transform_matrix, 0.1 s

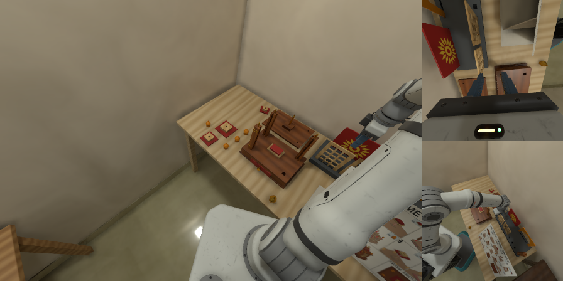R 511 -286 295, 0 1 -100, -84 54 0, 41. Base. Camera -5 169 819, 57 15 -81, 26 -97 0
matrix: -0.543 -0.840 0.003 0.511 -0.840 0.543 0.009 -0.286 -0.009 0.003 -1.000 0.295; gripper: 0.041
base: 0.000 0.000 0.000

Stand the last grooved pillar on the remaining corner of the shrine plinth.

matrix: -0.543 -0.840 0.002 0.486 -0.840 0.543 0.003 -0.342 -0.003 0.000 -1.000 0.290
